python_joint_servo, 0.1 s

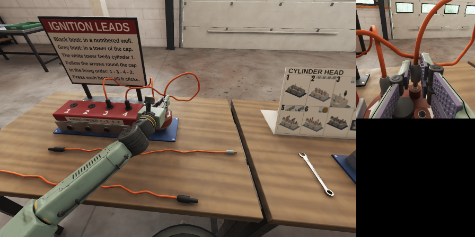R joints -99 79 87 137 -21 -30 117, 750 127 155, 98 -18 -7, -18 -98 1, 15. Torso joints 562. Base. Camera 240 9 501, 76 8 -65, 11 -99 0
arm.servo_j([-1.735, 1.380, 1.522, 2.388, -0.367, -0.519, 2.049])
arm.gripper.move(0.015)
torso.move(0.562)
base.move(0.000, 0.000, 0.000)

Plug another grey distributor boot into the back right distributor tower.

arm.servo_j([-1.734, 1.386, 1.530, 2.385, -0.371, -0.519, 2.050])
arm.gripper.move(0.000)
